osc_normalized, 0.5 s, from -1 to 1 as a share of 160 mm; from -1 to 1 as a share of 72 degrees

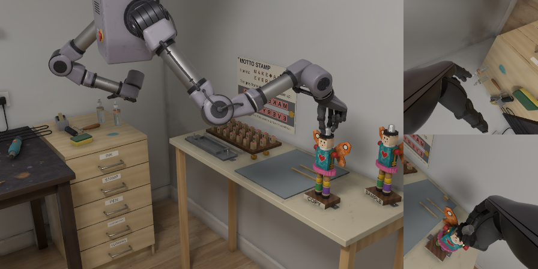R 586 -401 1075, -1 -1 -100, 91 41 -1, 26, tips 15 26 124, 22 67 125, 5 67 125, -11 40 66, -27 38 59. L 22 484 1012, -69 59 -42, -71 -66 24, 96, tips 15 12 123, 26 -105 124, 5 -106 125, -16 -106 122, -40 -102 103. Base. Camera -281 -1641 1643, 30 88 -37, 94 -33 -3

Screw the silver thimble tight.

[-0.004, -0.011, -0.002, -0.003, -0.001, 0.731, 0.46, 0.000, 0.000, 0.000, 0.000, 0.000, 0.000, 0.000, 0.000, 0.000, 0.000, 0.000, 0.000, 0.000, 0.000, 0.000, 0.000, 0.000, 0.000, 0.000, 0.000, 0.000, -1.00, 0.000, 0.000, 0.000, 0.000, 0.000, 0.000, 0.000, 0.000, 0.000, 0.000, 0.000, 0.000, 0.000, 0.000, 0.000, 0.000, 0.000, 0.000]
